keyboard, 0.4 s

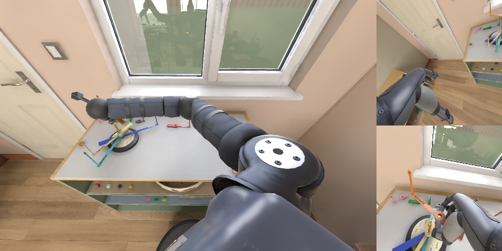R -359 431 465, -41 90 15, 30 -2 95, 11, tips 18 28 107, 18 64 108, 7 45 63, -10 43 56, -22 42 51. L -541 232 -106, 0 100 0, 71 0 -71, 96, tips 15 12 123, 21 -106 124, 4 -106 125, -13 -107 122, -28 -104 102. Base. Head -45 46. Camera 604, 0 72 70, 100 0 0

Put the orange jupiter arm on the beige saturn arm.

R> a7 r1 s2 e1 x11
